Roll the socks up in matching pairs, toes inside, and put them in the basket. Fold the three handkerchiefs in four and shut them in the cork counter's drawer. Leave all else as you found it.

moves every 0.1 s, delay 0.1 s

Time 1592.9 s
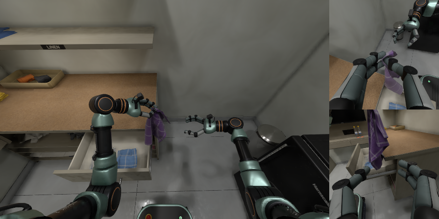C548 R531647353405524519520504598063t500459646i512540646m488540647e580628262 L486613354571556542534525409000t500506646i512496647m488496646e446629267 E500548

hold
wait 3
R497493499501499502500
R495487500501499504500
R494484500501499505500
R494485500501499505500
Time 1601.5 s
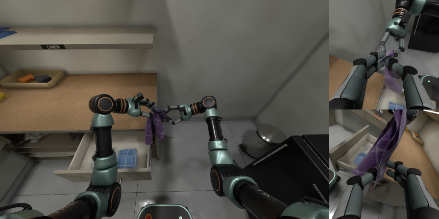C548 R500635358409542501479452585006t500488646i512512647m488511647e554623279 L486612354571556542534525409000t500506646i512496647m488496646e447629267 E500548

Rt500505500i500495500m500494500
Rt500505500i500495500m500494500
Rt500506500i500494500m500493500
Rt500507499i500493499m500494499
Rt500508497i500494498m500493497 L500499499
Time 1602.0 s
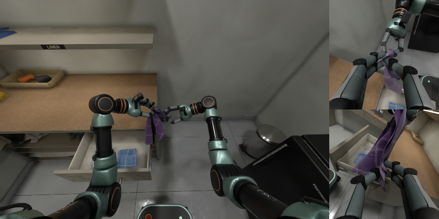C548 R500635358409542501479452585000t500492647i512507648m488506648e554623279 L486613354571556542534525409000t500507646i512496647m488496646e447629267 E500548

Rt500518490i500485493m500484492
Rt500527484i500479489m500477488
Rt500529482i500476487m500475486
hold
Lt500485493i500513494m500510496
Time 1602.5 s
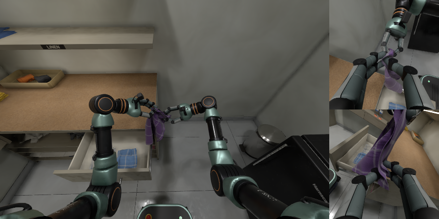C548 R500635358409542501479452585000t500494647i512505648m488505648e554623279 L486613354571556542533525409000t500507646i512496647m488496646e447629267 E500548

Ri500478488 Lt500483491i500515493m500511494
Lt500481489i500517491m500513493
Lt500478488i500519491m500515492
R500499499 Lt500476486i500520489m500517491
Lt500474484i500522488m500519490
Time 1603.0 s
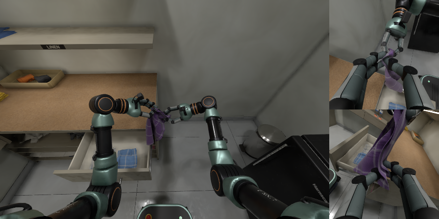C548 R500634358409542501479452585000t500494647i512505648m488505648e554623279 L486613354571556542533525409000t500506646i512496647m488496646e447629267 E500548

hold
hold
Lm500518490
R500499500
hold
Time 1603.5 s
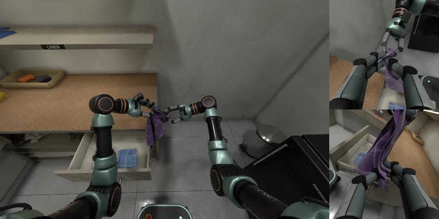C548 R500634358409542501479452585000t500494647i512505648m488505648e554623279 L486613354571556542533525409000t500506646i512496647m488496646e447629267 E500548

hold
hold
hold
hold
hold
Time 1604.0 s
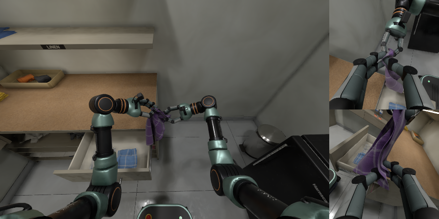C548 R500634359409542501479452585000t500494647i512505648m488505648e554623279 L486613354571556542533525409000t500506646i512496647m488496646e447629267 E500548

hold
hold
hold
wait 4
R504495497499504500500
R509491496497508500500 L500499498
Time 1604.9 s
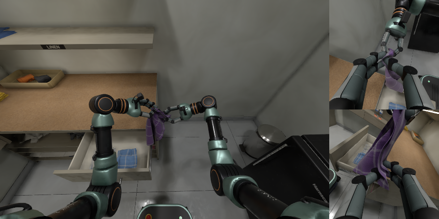C548 R500634359409542502479452586000t500494647i512505648m488505648e554623278 L486613354571556542533525409000t500506646i512496647m488496646e447629267 E500548

R511490495496510500500 L500500497t500476486i500520489m500516491
R510490495497509500500 Lt500482490i500515492m500512494
R510490495497509500500 L500500498t500487494i500512495m500508496
R510490495496509500500 L500500498
R508489495496509500500 L500500498
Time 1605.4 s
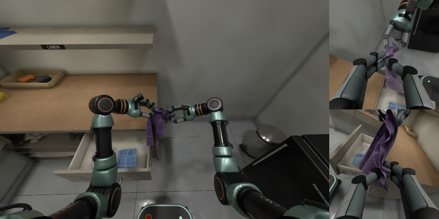C548 R505630357411543513493457590000t500494646i512504647m488505648e557627273 L486613353571556542534525409000t500506646i512496647m488496646e447629266 E500548

R507488495496509500500 L500500498501500499500
R506488495496509500500 L500500498501499499500
R506488495496509499500 L500500497
R506487495496509499500 L500500498
R507488495496509500500 L500500498501500499500
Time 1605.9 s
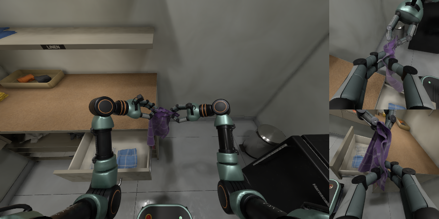C548 R509624355415545526509465593000t500494646i512504647m488504648e559629267 L486613353572555543535525410000t500507646i512496648m488496646e447630265 E500548

R505489495497509500500 L500500498501499499500
R502490496497508500500
R501490497497507500500
R501490497497507500500 L499500499500500499500
R501489497497507500500
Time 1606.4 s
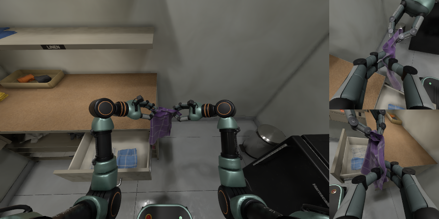C548 R511619354419547534522470593000t500494646i512504647m488504648e558630264 L486613352572554544536526410000t500507646i512496648m488496646e447630264 E500548

R501489497497507500500 L499500498501499499500
R501489497497507499500
R501490496497507499500 L500499498
hold
Lt500484492i500514493m500510495
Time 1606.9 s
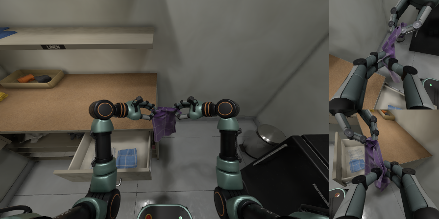C548 R511614353424550542534475591000t500494646i512504647m488504648e554630263 L486614352572553545537526411000t500507646i512496648m488496646e447631263 E500548

Lt500482490i500516492m500512494
Lt500479489i500518491m500514493
R501498499 Lt500477487i500519490m500516492
Lt500475485i500521489m500517491
Lt500474484i500522488m500518490
